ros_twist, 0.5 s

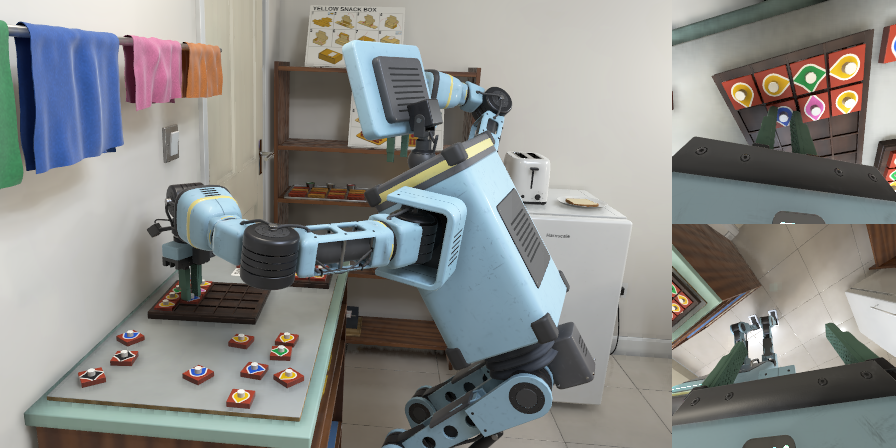R 311 -300 1133, 0 0 -100, 0 -100 0, 110. L 513 423 903, 0 0 -100, -10 -100 0, 19. Base. Camera -266 1342 1392, 41 -87 -27, -90 -43 3

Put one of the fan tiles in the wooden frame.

right_twist: {linear: {x: 0.000, y: 0.000, z: 0.000}, angular: {x: 0.00, y: 0.00, z: 0.00}}
right_gripper: {position: 0.110}
left_twist: {linear: {x: -0.001, y: 0.010, z: 0.032}, angular: {x: -0.01, y: -0.02, z: 0.01}}
left_gripper: {position: 0.026}
cmd_vel: {linear: {x: 0.000, y: 0.000}, angular: {z: 0.000}}
